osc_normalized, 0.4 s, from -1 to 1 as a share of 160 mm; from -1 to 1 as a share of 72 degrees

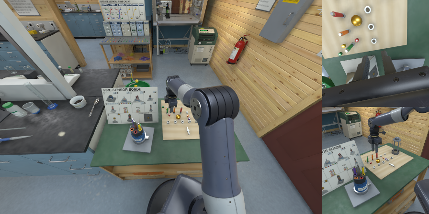R 457 404 199, 0 -1 -100, -75 -66 1, 30. Base. Head 33 49. Camera 7 197 774, 56 36 -75, 54 -84 0

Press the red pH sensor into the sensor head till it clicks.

[0.568, -0.123, -0.200, 0.002, 0.005, 0.177, 0.46, 0.000, 0.000, 0.000, 0.000, 0.000]
